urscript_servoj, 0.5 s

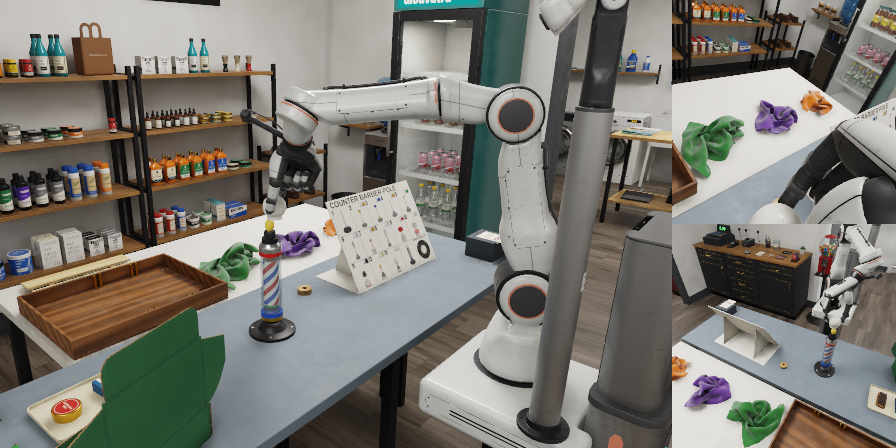R joints -28 4 93 -63 81 81, 635 159 357, 27 15 -95, 51 -86 1, 30, tips 22 32 176, 21 101 178, 9 64 89, -14 61 79, -31 59 72. Torso joints 530. Base. Camera -293 992 714, 63 -71 -32, -75 -66 1
servoj([-0.4878, 0.0645, 1.6310, -1.0948, 1.4082, 1.4085])
rq_move(200)
set_thumb([0.022, 0.032, 0.176])
set_index([0.021, 0.101, 0.178])
set_middle([0.009, 0.064, 0.089])
set_ring([-0.014, 0.061, 0.079])
set_little([-0.031, 0.059, 0.072])
set_torso([0.530])
set_base([0.000, 0.000, 0.0000])

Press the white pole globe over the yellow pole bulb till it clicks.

servoj([-0.4923, 0.1084, 1.6452, -1.1023, 1.3566, 1.4733])
rq_move(228)
set_thumb([0.023, 0.056, 0.170])
set_index([0.024, 0.076, 0.172])
set_ring([-0.015, 0.061, 0.079])
set_little([-0.031, 0.059, 0.073])
set_base([0.000, 0.000, 0.0001])
